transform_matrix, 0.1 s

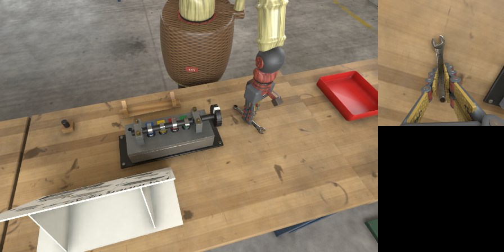R 467 271 19, 0 0 -100, 68 -73 0, 13. Base. Camera 1027 107 705, -57 -8 -82, -14 99 -1
matrix: 0.733 0.680 0.004 0.467 0.680 -0.733 0.001 0.271 0.003 0.002 -1.000 0.019; gripper: 0.013
base: 0.000 0.000 0.000

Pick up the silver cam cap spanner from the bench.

matrix: 0.721 0.693 0.010 0.468 0.693 -0.721 0.004 0.271 0.010 0.004 -1.000 0.033; gripper: 0.000
